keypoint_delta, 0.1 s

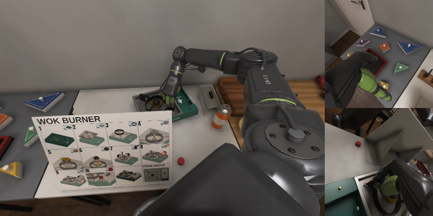R 44 519 444, -4 99 -12, -45 -12 -88, 0, tips 15 38 124, 24 52 125, 8 52 125, -10 42 56, -22 42 51. L -614 294 208, 35 91 21, 88 -25 -40, 96, tips 15 12 123, 21 -106 124, 4 -106 125, -13 -107 122, -28 -104 102. Base. Head -36 51. Camera 615, 0 78 63, 100 0 0

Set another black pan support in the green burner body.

R500501500503501504499500496t500497500i500504500m498504500r500500500l500500500 L500500500t500500500 B500500500
